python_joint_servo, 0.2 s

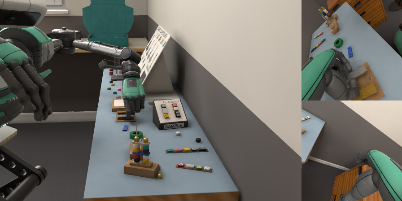R joints 71 128 -22 130 119 -68 21, 373 -357 1055, 0 0 -100, 100 0 0, 96, tips 15 -12 123, 21 106 124, 4 106 125, -13 107 122, -28 104 102. L joints 100 95 -90 121 118 -62 -56, 414 290 812, 0 0 -100, -27 96 0, 11, tips 17 -29 106, 18 -65 107, 6 -44 75, -10 -40 66, -22 -39 60. Torso joints 134. Base. Camera 705 -895 1249, -17 94 -30, 98 18 0
right.servo_j([1.242, 2.226, -0.385, 2.268, 2.072, -1.194, 0.367])
right.gripper.move(0.096)
right.move_thumb(0.015, -0.012, 0.123)
right.move_index(0.021, 0.106, 0.124)
right.move_middle(0.004, 0.106, 0.125)
right.move_ring(-0.013, 0.107, 0.122)
right.move_little(-0.028, 0.104, 0.102)
left.servo_j([1.749, 1.652, -1.566, 2.116, 2.055, -1.076, -0.985])
left.gripper.move(0.011)
left.move_thumb(0.017, -0.029, 0.106)
left.move_index(0.018, -0.065, 0.107)
left.move_middle(0.006, -0.044, 0.075)
left.move_ring(-0.010, -0.040, 0.066)
left.move_little(-0.022, -0.039, 0.060)
torso.move(0.134)
base.move(0.000, 0.000, 0.000)

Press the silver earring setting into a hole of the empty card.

left.gripper.move(0.005)
left.move_thumb(0.017, -0.032, 0.106)
left.move_index(0.018, -0.060, 0.107)
left.move_little(-0.021, -0.038, 0.060)
